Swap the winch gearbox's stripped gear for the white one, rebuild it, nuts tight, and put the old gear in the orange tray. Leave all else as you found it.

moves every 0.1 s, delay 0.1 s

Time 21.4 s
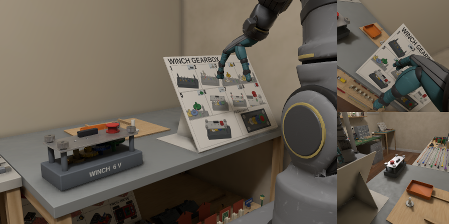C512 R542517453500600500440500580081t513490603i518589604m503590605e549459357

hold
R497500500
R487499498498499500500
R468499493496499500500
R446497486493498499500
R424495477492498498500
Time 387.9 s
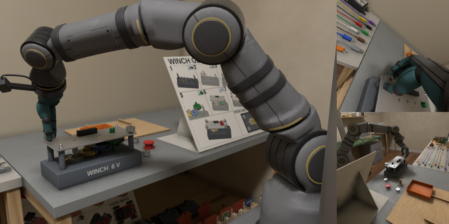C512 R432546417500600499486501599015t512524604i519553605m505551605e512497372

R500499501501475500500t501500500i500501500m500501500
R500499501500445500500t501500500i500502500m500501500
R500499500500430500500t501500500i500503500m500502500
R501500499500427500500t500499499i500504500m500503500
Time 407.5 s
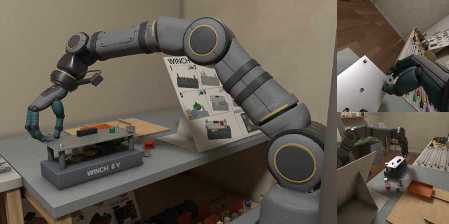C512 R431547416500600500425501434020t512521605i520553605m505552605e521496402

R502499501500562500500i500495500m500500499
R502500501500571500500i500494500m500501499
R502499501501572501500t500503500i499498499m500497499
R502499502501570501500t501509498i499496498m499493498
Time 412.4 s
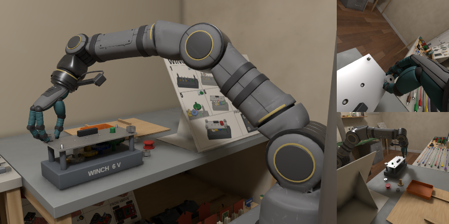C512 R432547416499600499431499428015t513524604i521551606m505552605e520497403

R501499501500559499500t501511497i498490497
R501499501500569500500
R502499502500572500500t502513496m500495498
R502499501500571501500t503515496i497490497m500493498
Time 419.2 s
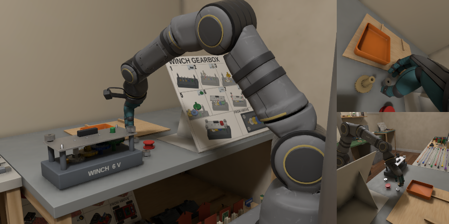C512 R470560477499600499481501598033t513517605i521562605m505562606e525489393

hold
hold
hold
R500500501
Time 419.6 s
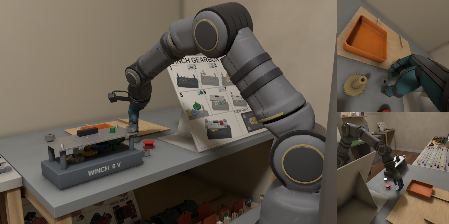C512 R472562481500600499483501599033t513517605i521562605m505562606e524491396

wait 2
R500503500
R501506500
R501511500
R501513500t500504500i499497500m500496500
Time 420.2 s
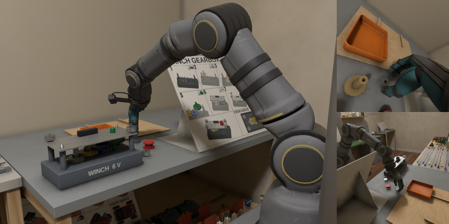C512 R472564481500600499483501599033t513517605i521562605m505562606e524491396

R500513500i499499500m500498499
R500511500501500500500t500508499i499497500m500496499
Rt500501500i501500500m500499500
Rt500505499i500497500m500497500
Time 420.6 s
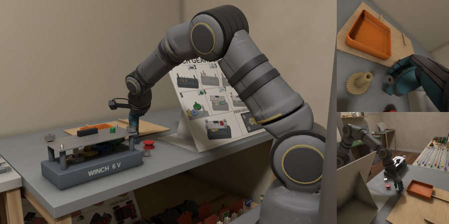C512 R472568481500600500483500599024t513522604i520559605m505559605e523492396

Rt500499500i500498500m500499500
Rt500501500i500498500m500498500
Rt500503500i500495500m500495500
hold
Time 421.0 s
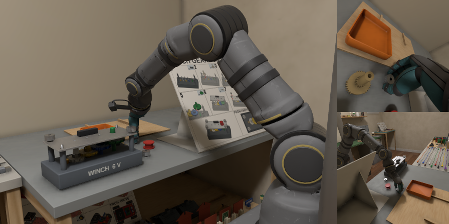C512 R472568481500600500483500599020t513523604i520556605m505556605e522492396

Rt500503500i500495500m500495500
Rt500501500i500499500m500499500
Rt500507498i499498499m500497498
Rt501513496i499496498m500495497
Rt501513496i499494498
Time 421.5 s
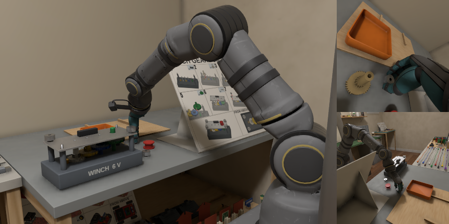C512 R472568481500600500483500599017t513525604i520554605m505554605e522492396

Rt501513496i499493498m500494498
hold
hold
R500495499500499500500
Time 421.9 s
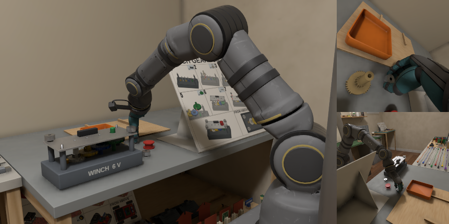C512 R472568481500600500483500599016t513526604i520554605m506554605e522492396

R499489496500496500500
R498481489500484500500
R496475482499471500500
R496471478499460500500
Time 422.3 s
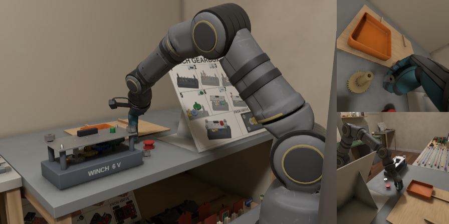C512 R472565479500600500475500597016t513526604i520554605m506554605e527489396

R495470475500453500500
R494471474501450500500
R494472473501448500500
R493473472500447500500
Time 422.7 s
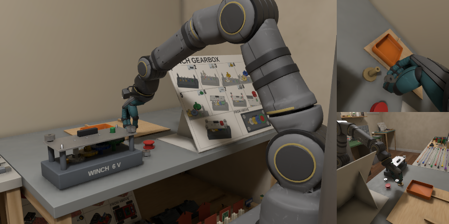C512 R470556470501600500431501573016t513526604i520554605m506554605e539484397

R493474472500447501500
R492475471499447501500
R492476470499447501500
R492478469499447501500
